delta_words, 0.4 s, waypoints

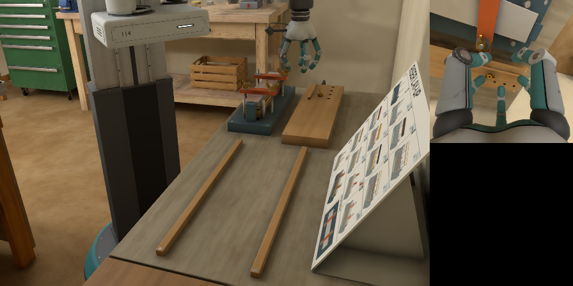R 261 395 1375, 0 100 0, 85 1 52, 69, tips 0 -42 146, 40 -13 146, 25 35 146, -25 35 146, -41 -13 146. Camera 491, -2 44 90, 100 5 0

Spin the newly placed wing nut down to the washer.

R left 18 near 26 tipaway 0 close 1t500501500i500500500m500500500r501500500l500500500
